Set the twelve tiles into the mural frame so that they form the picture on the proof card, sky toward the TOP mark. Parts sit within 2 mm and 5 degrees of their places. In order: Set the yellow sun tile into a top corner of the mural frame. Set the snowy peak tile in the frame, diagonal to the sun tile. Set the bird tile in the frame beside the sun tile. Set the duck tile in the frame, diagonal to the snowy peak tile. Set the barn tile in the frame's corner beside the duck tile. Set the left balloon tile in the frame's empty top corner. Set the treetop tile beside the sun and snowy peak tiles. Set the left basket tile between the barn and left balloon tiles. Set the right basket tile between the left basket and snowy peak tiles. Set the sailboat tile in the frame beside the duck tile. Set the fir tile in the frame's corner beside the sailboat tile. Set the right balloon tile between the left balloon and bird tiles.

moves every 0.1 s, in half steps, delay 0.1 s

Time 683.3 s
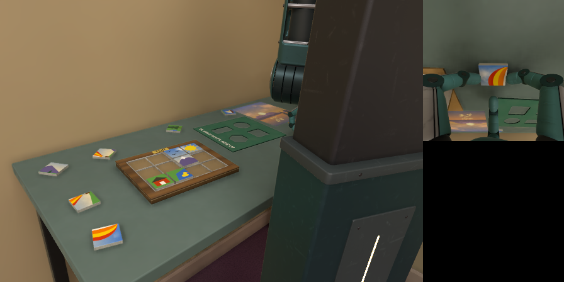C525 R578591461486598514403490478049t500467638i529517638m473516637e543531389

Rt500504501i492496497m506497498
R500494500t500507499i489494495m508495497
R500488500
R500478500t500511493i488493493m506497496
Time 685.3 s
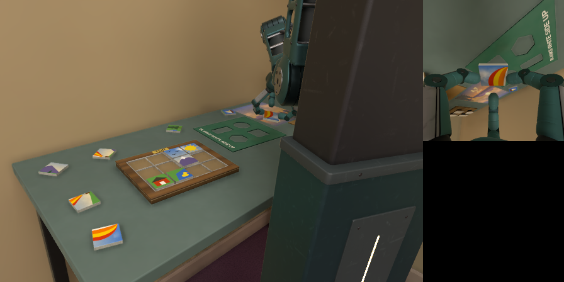C525 R547573462487590542423464553042t500466639i529517638m483510631e545530382

R451518489509536516500
R451512489509536518500
R451508489509536520500
R451504487507534519500
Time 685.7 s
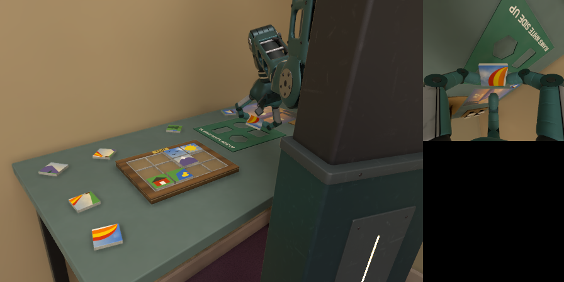C525 R537577460489585551444452568042t500466639i529517638m483510631e547530379

R452502485507534519500
R452498485505536519500
R450496485503536519500
R448498483499536518500i488492494m500500501
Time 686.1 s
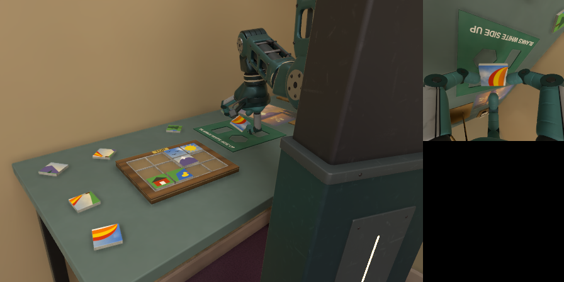C525 R525577457493581558473443577042t500466639i529517638m483510631e550529378

R449500481497536518500
R449500479493536517500
R449500479491536515500
R449502477488538512500
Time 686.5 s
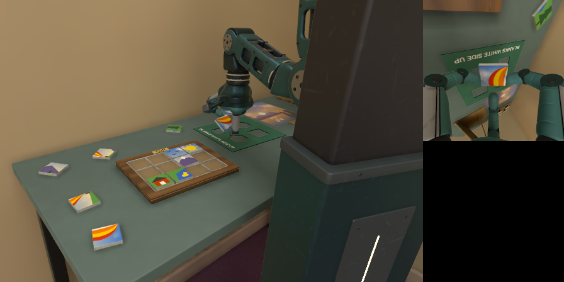C525 R516577453497583556497444583042t500466639i529517638m483510632e551530381

R450502473486538512500
R450500471486536510500
R451498469484536509500
R451494467483536507500
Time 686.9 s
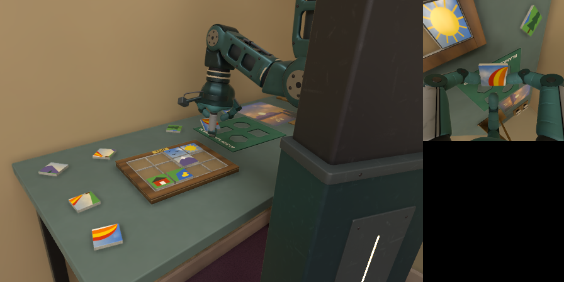C525 R506577447506587548523452585042t500466639i529517638m483510632e549530387

R453490465481536507500
R454488463481536505500
R454484463481536505500i488492494
R454482461481536505500i488492494
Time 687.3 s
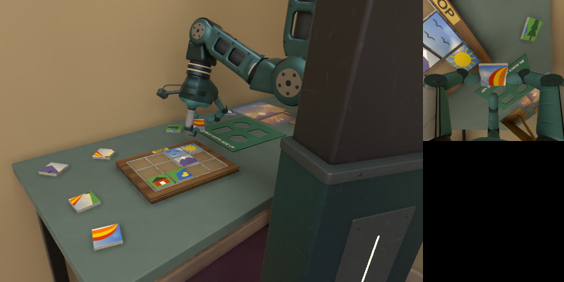C525 R496575440513593534546464581042t500466638i529517638m483510632e544531392

R454480459481536505500i488492494
R455480457483536503500i488491494
R455482457483536503500i488491494
R453486457483538503500i488491493
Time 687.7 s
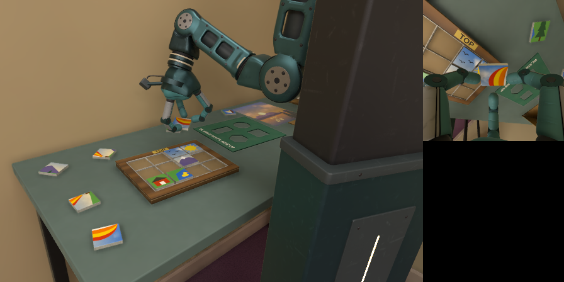C525 R486571431517597518566475570042t500466638i529517639m483510632e538530396

R453492455483538503500i488491493
R455502454485538503500i488491493
R458510452487538504500i488491493
R458518452487538504500i488491493
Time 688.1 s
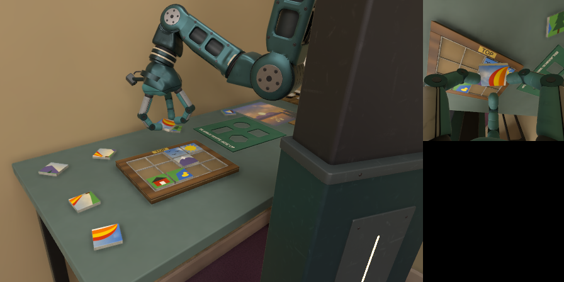C525 R476571420518598501585484549042t500466638i529517639m483510632e535530396

R458526452487538504500i488491493
R460538450489538502500i488491493
R464544451491538503500i488491493
R470542454491534503500i488491493
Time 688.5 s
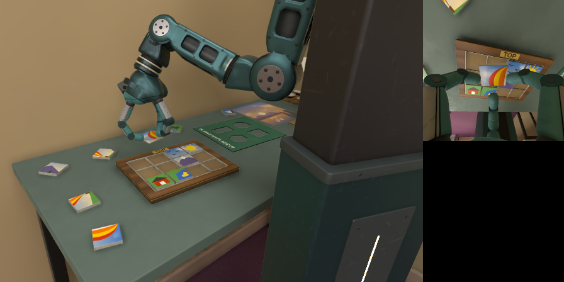C525 R468577410516598490595487529042t500466638i529517639m483510632e535530395

R478534464493526505500i488491493
R489520480497514504500t500510495i488491493
R497508493i488491493
Ri488491493
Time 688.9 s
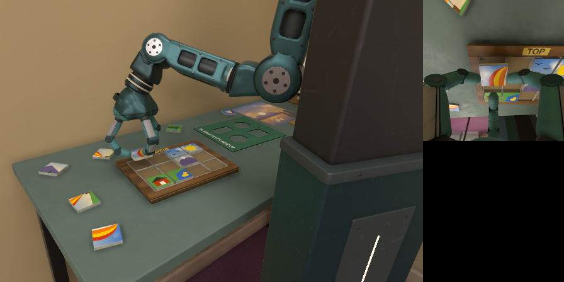C525 R464583404512598484598490514042t500466638i529517639m483510632e536530394

Ri488491493
R500502500i488491493
R500514498503500496500i488491493
R500524498505502495500i488491493
R500524498505502495500i488491493
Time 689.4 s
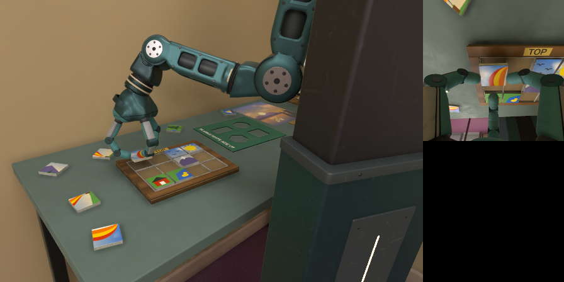C525 R464585404514598485598488514042t500466638i529517639m483510632e536530394

R500518500i488491493
R500512500i488491493
R500508500i488491493
Ri488491493
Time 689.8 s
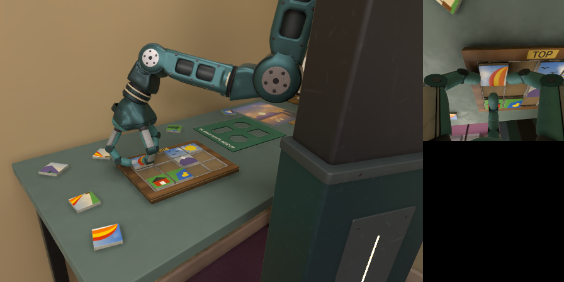C525 R464588404515598487598486513042t500466638i529517639m483510632e536530394

Ri488491493
Ri488491493
Ri488491493
Rt500507497i490493495
R500496500t500503499i497498499
R500490500t500499501i500500501
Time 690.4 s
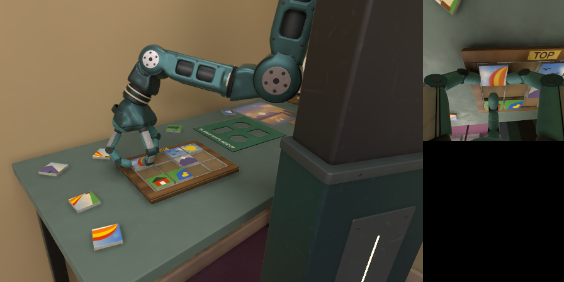C525 R464588404515598487598487513042t500466638i529517639m483510632e536530394

R500484500t500498502i501501502m499501500
R496480501t500498502i502501503m498501500
R473474501504496503500t500496506i504502506m491505503
R447470503508492503500t500499502i502501503m488507508
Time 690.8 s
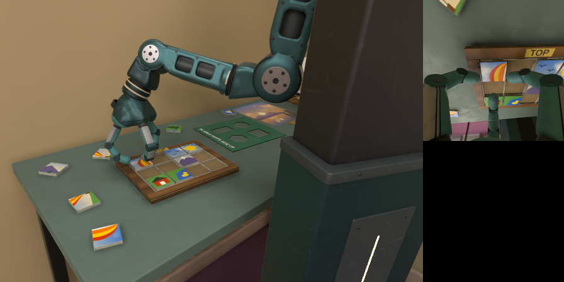C525 R461584404514598489598488514050t500463643i532519643m479512634e534530394

R420468502511490504500i500500499m489506509
R404472503513490504500i499499498m493504506
R396480502515488505500m496502503
R396488502517486505500m498501501
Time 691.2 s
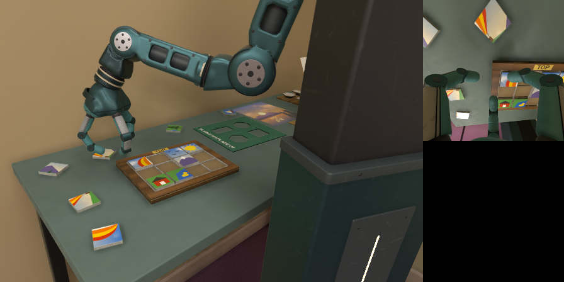C525 R444579405512599498597488520055t500464642i532518642m470517642e518526397

R396496502517486507500
R396502502517486507500
R400514501517486507500
R405522499517486507500
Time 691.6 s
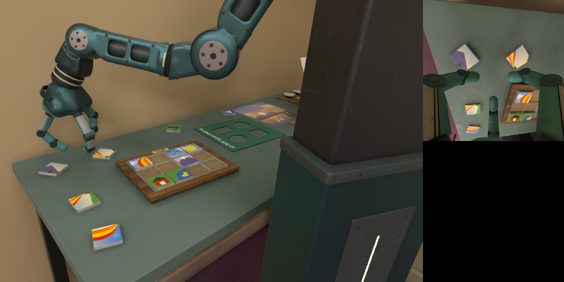C525 R420580406508599513595489530056t500464642i532518642m469518642e500518396

R427526499515490509500
R449522499511492508500
R476516500
hold
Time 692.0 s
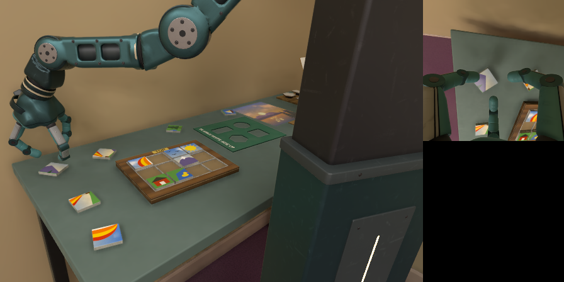C525 R411584406504598520594490533056t500464642i532518642m469518642e489510395

hold
R502500500
R502502500
R506516499
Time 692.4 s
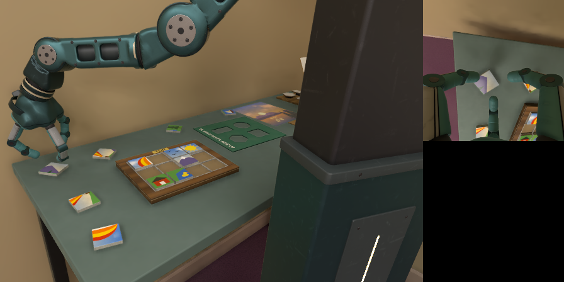C525 R411584406503598519594490533056t500464642i532518642m469518642e489510395

R510530500
R510532500
R504522501
R500516502
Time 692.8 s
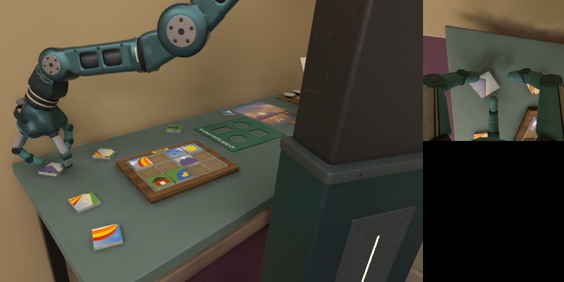C525 R412590406503598519594490533056t500464642i532518642m469518642e489510395

R500512500
hold
hold
hold
hold
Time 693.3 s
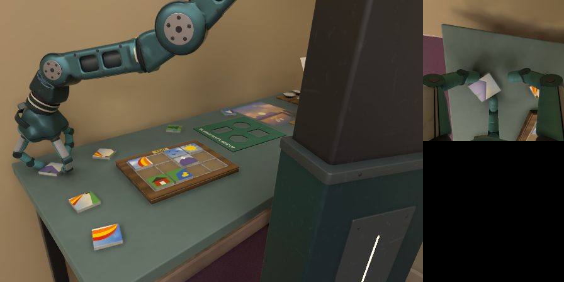C525 R412591405503598519594490533056t500464642i532518642m469518642e489510396

R500488500
R500474500
R500468500
R502470500
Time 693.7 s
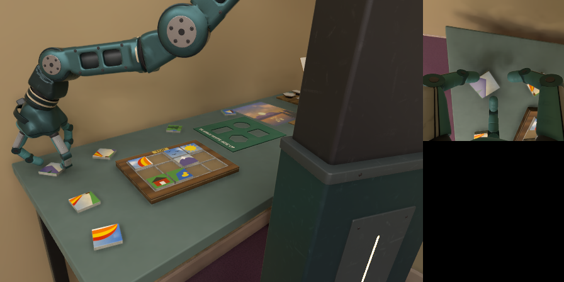C525 R412587405503598519594490533056t500464642i532518642m469518642e490511395

R500480502
hold
hold
hold
